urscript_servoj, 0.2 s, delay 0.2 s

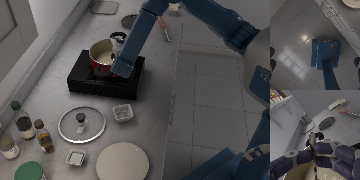R joints 137 34 100 -89 -104 -84, 391 -582 255, -54 -81 -22, -62 56 -55, 1, tips 0 -11 129, 12 7 130, -12 8 130. L joints 162 0 73 0 -87 90, 548 225 445, 0 0 -100, 0 -100 0, 126, tips 0 75 145, 12 -74 147, -12 -74 147. Torso joints 819. Camera 912 268 935, -40 -59 -70, -83 56 0
servoj([2.3921, 0.5935, 1.7399, -1.5448, -1.8083, -1.4651]) # right
rq_move(252) # right
set_thumb([0.000, -0.011, 0.129]) # right
set_index([0.012, 0.007, 0.130]) # right
set_middle([-0.012, 0.008, 0.130]) # right
servoj([2.8238, 0.0004, 1.2819, -0.0004, -1.5258, 1.5706]) # left
rq_move(0) # left
set_thumb([0.000, 0.075, 0.145]) # left
set_index([0.012, -0.074, 0.147]) # left
set_middle([-0.012, -0.074, 0.147]) # left
set_torso([0.819])

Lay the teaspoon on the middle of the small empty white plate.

servoj([2.5315, 0.6461, 1.5939, -1.2632, -1.7537, -1.3664]) # right
rq_move(255) # right
set_thumb([0.000, -0.007, 0.126]) # right
set_index([0.012, 0.006, 0.130]) # right
set_middle([-0.012, 0.005, 0.129]) # right
